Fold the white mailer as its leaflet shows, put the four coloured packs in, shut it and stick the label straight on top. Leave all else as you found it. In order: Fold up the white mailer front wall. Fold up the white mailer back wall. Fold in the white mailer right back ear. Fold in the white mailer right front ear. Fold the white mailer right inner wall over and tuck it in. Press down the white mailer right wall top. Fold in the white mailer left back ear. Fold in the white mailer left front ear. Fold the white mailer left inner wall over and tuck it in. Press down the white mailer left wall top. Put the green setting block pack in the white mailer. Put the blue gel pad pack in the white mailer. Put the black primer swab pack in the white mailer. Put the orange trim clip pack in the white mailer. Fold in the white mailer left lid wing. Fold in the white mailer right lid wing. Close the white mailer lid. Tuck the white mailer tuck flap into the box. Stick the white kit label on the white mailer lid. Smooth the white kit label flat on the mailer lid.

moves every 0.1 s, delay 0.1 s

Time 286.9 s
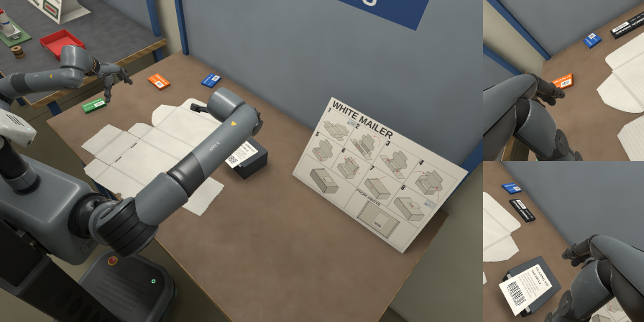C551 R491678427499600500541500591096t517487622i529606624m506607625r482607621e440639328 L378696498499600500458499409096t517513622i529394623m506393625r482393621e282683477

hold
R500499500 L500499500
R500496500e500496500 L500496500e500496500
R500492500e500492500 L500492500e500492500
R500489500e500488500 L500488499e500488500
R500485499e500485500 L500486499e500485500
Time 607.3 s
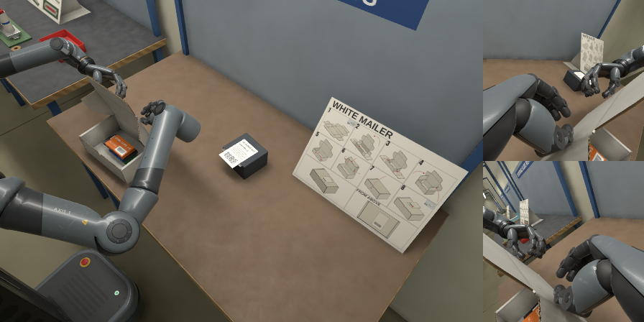C551 R412688453414550512514500599022t518533621i525568624m506574624r485575621e423669339 L378688481528549418406500467021t518467621i525432624m506427624r485426621e261667475

R497501502501510502500r500495500 L502500498498490499500
R497501502501510502500t500502500i500495500m500496500r500495500 L503500497497490498500t500497500i500505500m500505500r501506500
R497500502501510502500t500503500i499494500m500495500r500495500 L502500497497490498500t500496500i499506500m500505500r501506500
R497500502501510503500i499494500r500495500 L502500498498490499500i499506500m500505500r501506500
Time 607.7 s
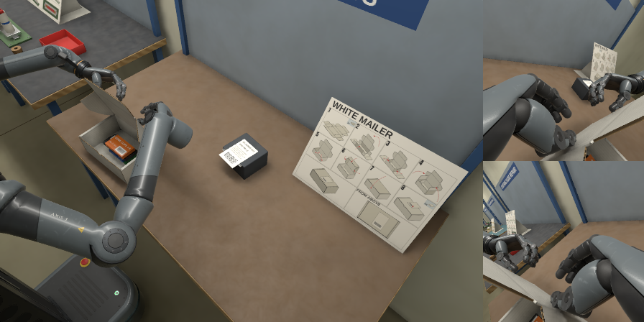C551 R411688455415546526529500596020t517530623i525564625m506569624r486568621e422670333 L380688480541546421411500454019t517469623i525436625m506432624r486434621e256668473

R498500503501510502500t500502500i499494499m500495500r500495500 L503501499499490499500t500497500i499506499m500505500r501506500e489495499
R498501503501509502500t500503500i499494499m500495500r500495500 L503501499498490499500t500497500i499506499m500505500r501506500
R498501503501509502500i500495500m500495500r500495500 L503501499498491499500t500497500i499505500m500505500r501506500
R499501502500510502500t500503500i500496500m500495500r500495500 L502500499498491499500t500497500i500504500m500505500r501506499
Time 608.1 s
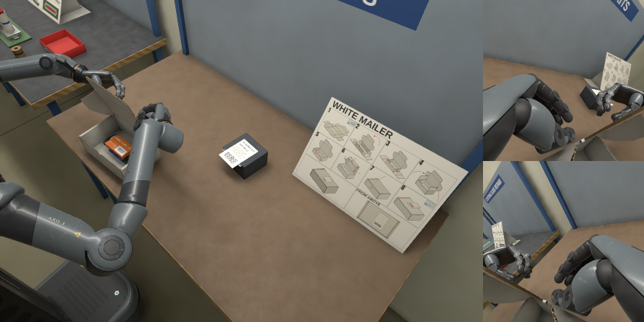C551 R411688456418544536540500591011t517533623i524557624m506563624r486563621e421670328 L381688480552543426418500443009t517466623i524443624m506438625r486441621e251666473

R499499502500509502500t500503500i500496500m500495500r500495500 L502499499498491499500t500497500i500504500m500505500r501506499
R499499502500509502500t500503500i500496500m500495500r500495500e502494493 L502500499498491499500t500496500i500503500m500505500
R499499503500509502500t500503500m500495500r500495500 L503499499498492499500t500496500m500505500r500502500e496500499
R499499503500508502500t500504500m500495500r500495500 L503498499498493500500t500496500m500505500
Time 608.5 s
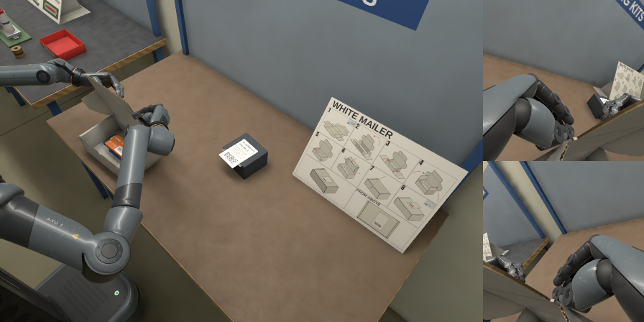C551 R410688458423541549554502584001t517537623i524552625m506556625r487555621e421668325 L383688480563540433428498431000t517462623i524448625m506445625r487448621e248665472

R499499503500508503500m500496500e498500496 L503498499497493500500t500497499i500503499m500501499e499510493
R500498502499508503500t500504500 L503499499497492500500t501487496i499509497m500503498
R499498502499508502500t500506498i500495498m500498499 L503498499497492501500t503477490i499514494m500506497
R499498502499507502500t502516494i499490496m500496498 L502498499497493501500t502484494i499510496m500504499e502519487
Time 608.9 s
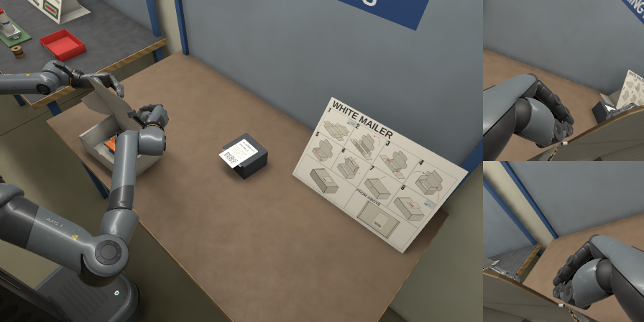C551 R410687459428539557563505577000t517540624i524552625m506552625r487551621e420668323 L384688480570539439436495423000t516458623i524449625m506448624r487448621e248669469

R500498503499506502500t502518492i499489495m500495497e490514500 L502498500498493500500t502494498i500506498m500501500
R500500502499504502500t501509497i499494498m500498499 L502500501t501500499i500502499m500499500
R500501501t501500499i500498499m500500501 Li500502499
Ri500498499 L501501500t500499499
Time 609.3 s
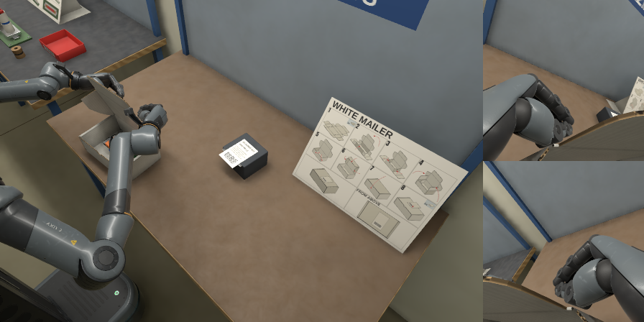C551 R410687460431538562569508572000t516542623i524552625m506551624r487551621e416673323 L385687480574537444442493419000t516459623i524448625m506448624r487448621e249677464

R501501501t501501499 L500502500
Rm500500499 L500501500m500501500
R500500500t500502500
hold
hold
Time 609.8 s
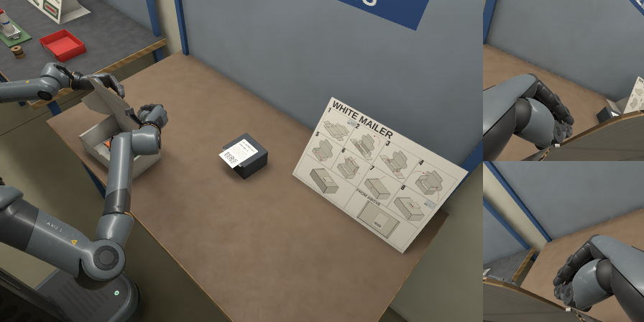C551 R411687460431538562569508572000t516540622i524551624m506550624r487551621e416674323 L385687480574537444442493419000t516459622i524448625m506449624r487448621e249677464

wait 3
R499499499 L499499499
hold
R499499499 L499499500
hold
hold
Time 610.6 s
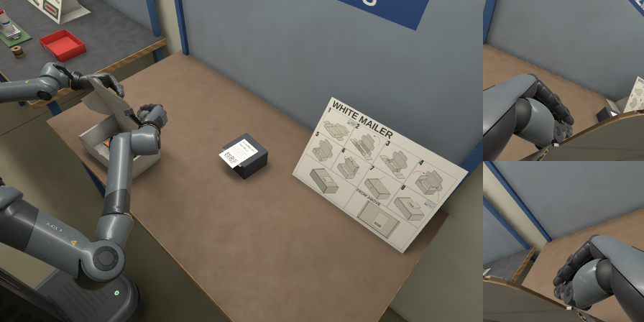C551 R410687460431538562569508572000t516540623i524551624m506551624r487551621e416674323 L385687480574537444442493419000t516459623i524448625m506449624r487448621e249677464

R514497498500499496500 L494497514503501501500
R528494494500497492500t501502500i500499500m500501501r500501500 L486494528507502502500t501499500i500501500m500499500r500499500
R536493488499496491500t501496501i501506501m500507501r499507500 L478494536509503503500t501506501i501494501m500493501r499493500
R538496482498497492500t501497501i500504500m500505501r500505500 L473496536508503504500t500504501i500495500m500495501r500495500
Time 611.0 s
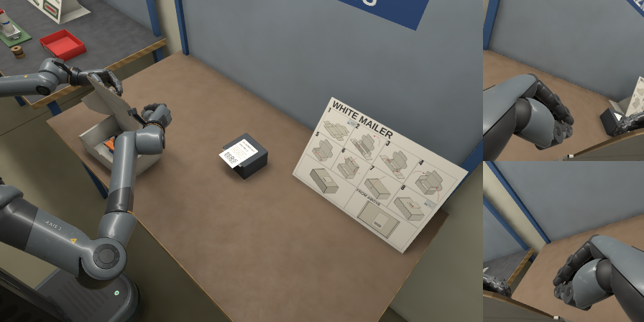C551 R416686459432541560568503574000t516540623i524552625m506551624r487552621e420668322 L382686486572541445441496419000t516459623i524448625m506449624r487448621e246670468

R536497475496498493500t500492500i501509500m500509500r499509500 L470497533506503505500t500508501i501491500m500491501r499491500
R531497470495500494500t500498500i500502500m500502500r500502500 L471499527505503505500t500502500i500497499m500498500r500498500
R520498469496504496500t500494500i501506500m500506500r500505500e499472478 L478500518504503504500t500506500i501494500m500494500r499494500
R510500471497509498500t500498500i500502500m500502500r500502500e495472474 L485501510502504503500t500502500i500498500m500499500r500499500
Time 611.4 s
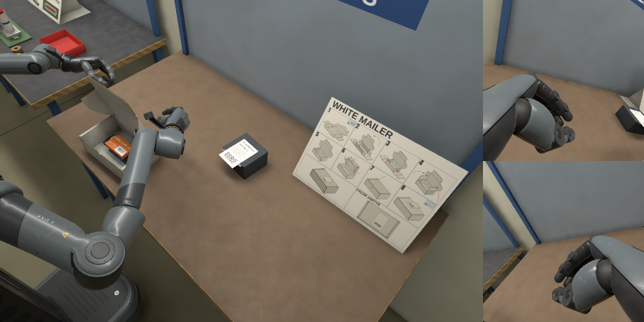C551 R431685449435551556566500575008t517535624i525559625m506559625r486560621e424653316 L370686499567551446437500422009t516466624i525440625m506440625r486440621e239652474

R501500472498511499500t500493500i501507500m500507500r499507500 L490502505501505503500t500507500i501493500m500493500r499493500
R495500474499511499500t500498500i500502500m500501500r500502500 L493503503501505502500t500502500i500498500m500498500r500498500
R493500474499511499500t500494500i501506500m500506500r499506500 L494503501501504502500t500506500i501494500m500493500r499494500
R495500474499512499500t500498500i500502500m500501500r500501500 L495503500502504502500t500502500i500498500m500498500r500498500
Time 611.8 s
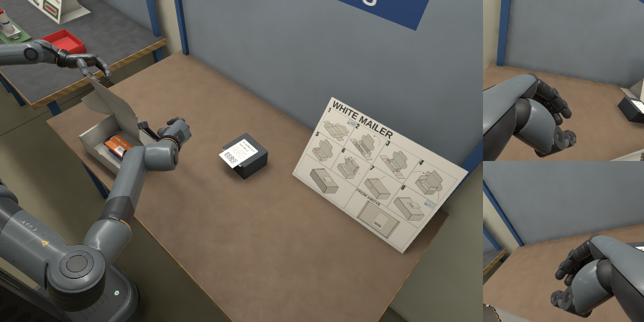C551 R434685437446555563576500565018t517530624i525564625m506565625r486565621e420646304 L365686502561555443432500427020t516471624i525435625m506435625r486435621e238651474

R497500473499513499500t500494500i501506500m500506500r500505500 L495503501502505501500t501507500i501493500m500493500r499493500
R498500475499513499500 L495503501501505501500t501511500i501490500m500490500r499489500
R499500484500508500500 Lt500515500i501485500m500485500r499487500
Ri500501500 L499501500t500514500i501486500m500486500r499487500
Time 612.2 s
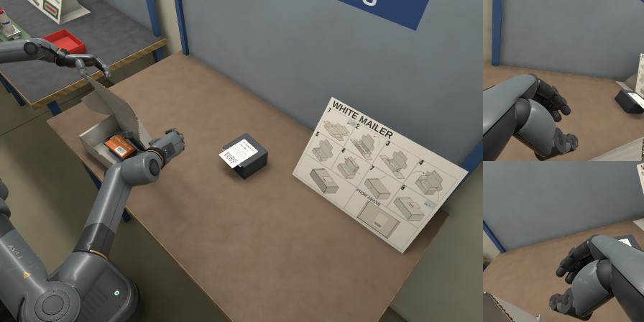C551 R433685426459558571587500550029t517524624i526570625m506570625r485569621e406658293 L363688502556557440427500431034t517478624i526428625m506427625r485427621e239652473

R501500500r500501500 Lr499491500
hold
Lt500502500i500499500
hold
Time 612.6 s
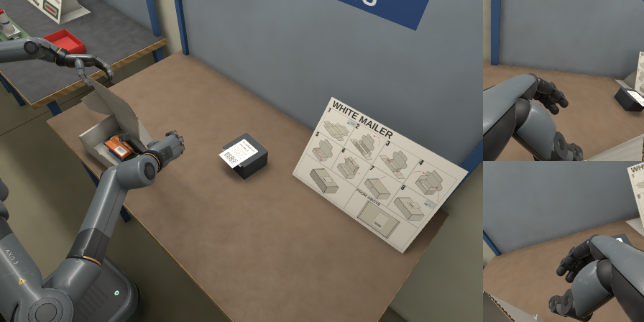C551 R433685425460557572588500548031t517523624i526571625m506571625r485571621e404659292 L363688502556557440427500432061t517492624i527414625m506414625r484414621e239652473

R490502498500502500500
R474506495500504500500
R464507493500505500500e466531493
R465506493500506500500e468524494 Le500496501
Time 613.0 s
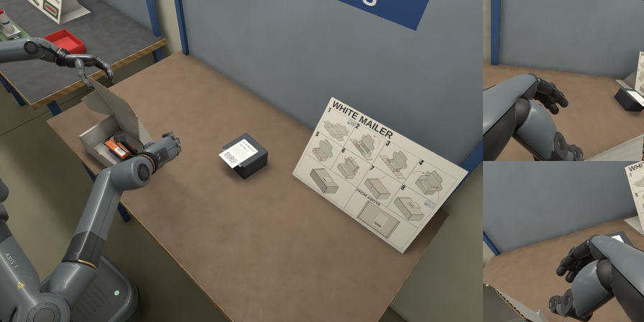C551 R428686424462557573589500546031t517523624i526571625m506571625r485571621e399664291 L363688502556557440427500432063t517493624i527414625m506414625r484414621e239652473

R470505495500505500500t500502500i500497500m500497500r500498500e490496491
R478505504500503500500t500505499i500497499m500498499r500497500e507490498
R488506513500502500500t500502500i500498500m500498500r500499500e509505509
R496505519500502500500t500502500i500499500m500499500r500496500e508517518
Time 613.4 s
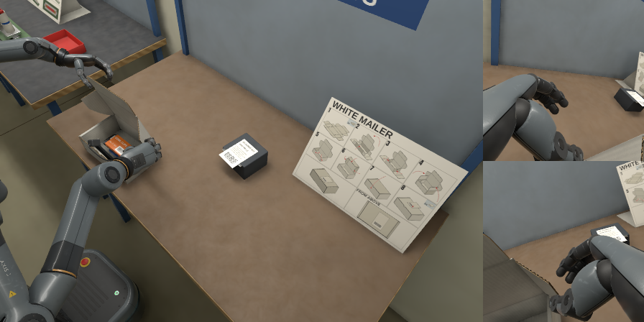C551 R415688422468558575592500539027t517525623i525568625m506569625r485569621e393667288 L362688502556557440427500432063t517493624i527414625m506414625r484414621e239651474

R498504521500502500500t501510498i500494499m500497499r501494500
R498503522t500503500i500496500m500496500r500496500
R499503521500501500500t500502500i500496500m500496500r500495500
R500502515t500500501i500497501m500496501r500495500
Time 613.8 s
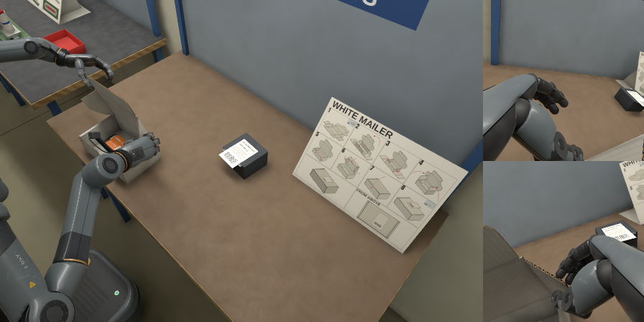C551 R414690431470557576593500536017t517532622i525564624m506566624r486564621e396675297 L363688502556557440427500432063t517493624i527414625m506414625r484414621e239651474

R500501508t500502500i500496500m500495500
R500500503t500503500
Rt500503499i500497499m500499499
Rt501511497i499493498m500497499
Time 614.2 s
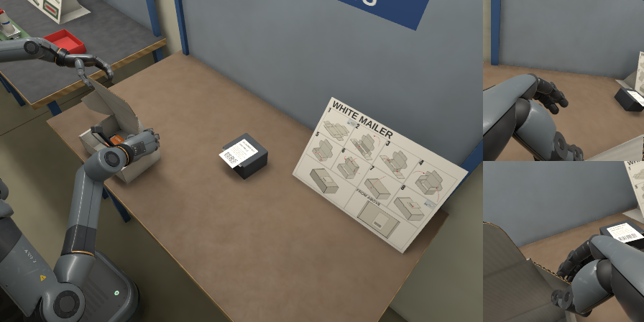C551 R414691436471558576593500536012t517532623i525560625m506560624r486559621e398679301 L363688502556557440427500432063t517493624i527414625m506414625r484414621e239651474

Rt500502500i500497500m500497500r500498500
Ri500502501
Rt500501500i500499500m500501500r500496500
Rt501515495i499491497m500496498r500499500
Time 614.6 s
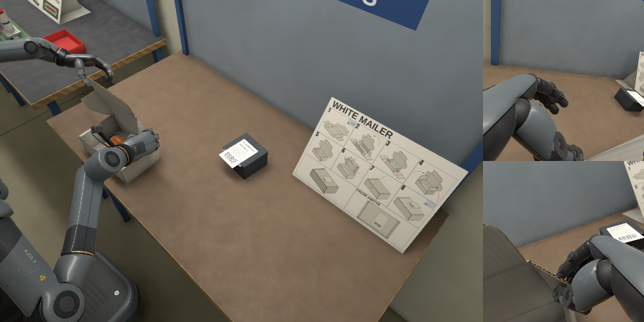C551 R414691436471557576593500536005t517536623i524558624m506558624r486558621e398679301 L363688502556557440427500432063t517493624i527414625m506414625r484414621e239651474

Rt503525490i499484494m500493497
Rt503521491r500497500
Rt503521490i499485493m500493497r500495498
R499500500500502500500t504522489i499485493r500494498
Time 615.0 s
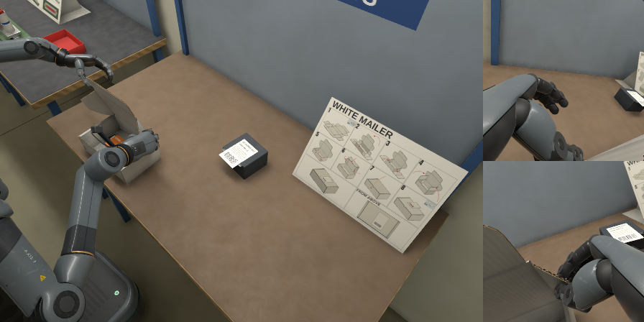C551 R414691436471558576593500536000t517541622i524556624m506557624r487557621e398679301 L363688502556557440427500432063t517493624i527414625m506414625r484414621e239651474

R498500501500504501500t504523489i499484493m500492497r500494498
R496499502500507501500t504524489r500495498
R494499503500510500500
R493498504500512500500e486520516
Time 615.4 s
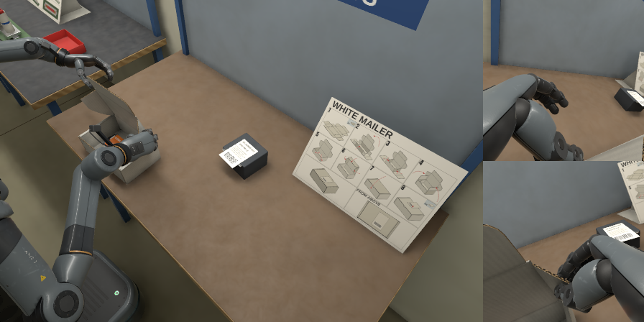C551 R414691436475557578595500530000t517541622i524555624m506556624r487555621e395682303 L363688502556557440427500432063t517493624i527414625m506414625r484414621e239651474

R494498506500512500500
R494497507500511500500
R495497507500511500500
R496497507500510500500
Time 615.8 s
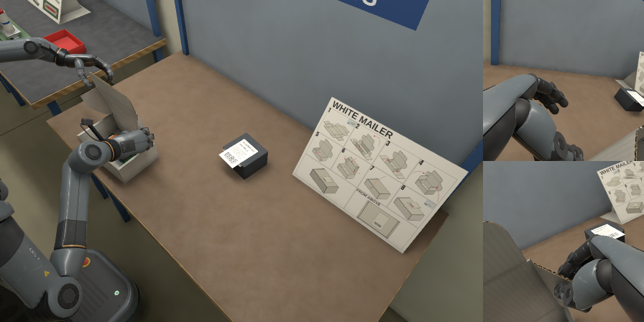C551 R412690438490558581599500513000t517541622i524556624m506555624r487554621e389691310 L363688502556557440427500432063t517493624i527414625m506414625r484414621e239651474

R496498506501509500500
R495498506501508500500
R495498506500508500500
R497497504
